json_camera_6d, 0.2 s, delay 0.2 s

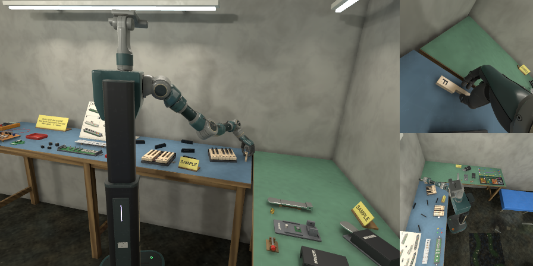R 322 144 1577, -6 96 28, 97 12 -21, 18, tips 15 30 124, 24 63 125, 6 63 125, -10 40 66, -22 38 60. Base. Camera 590, 5 -96 -28
{"arm": {"position": [0.322, 0.144, 1.577], "rotation": [0.232, -0.265, 0.936, 0.971, 0.118, -0.208], "gripper": 0.018, "thumb": [0.015, 0.030, 0.124], "index": [0.024, 0.063, 0.125], "middle": [0.006, 0.063, 0.125], "ring": [-0.010, 0.040, 0.066], "little": [-0.022, 0.038, 0.060]}, "base": [0.000, 0.000, 0.000]}

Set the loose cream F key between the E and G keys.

{"arm": {"position": [0.322, 0.152, 1.579], "rotation": [0.233, -0.265, 0.936, 0.971, 0.117, -0.208], "gripper": 0.006, "thumb": [0.015, 0.034, 0.124], "index": [0.024, 0.056, 0.125], "middle": [0.006, 0.057, 0.125], "ring": [-0.010, 0.040, 0.066], "little": [-0.021, 0.039, 0.060]}, "base": [0.000, 0.000, 0.000]}
